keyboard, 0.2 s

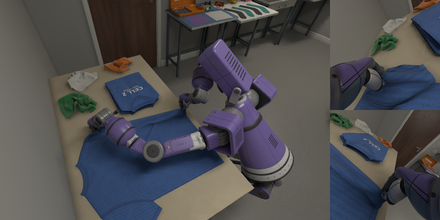R 125 835 805, -3 100 5, -48 -6 87, 0, tips 14 45 121, 19 59 125, 5 58 124, -12 54 122. L -360 878 666, -2 100 1, 83 2 -55, 0, tips 13 -56 118, 25 -58 126, 5 -63 128, -13 -51 122. Base. Camera 1697, 1 73 69, 100 -2 0

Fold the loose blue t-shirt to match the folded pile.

L> d2 s3
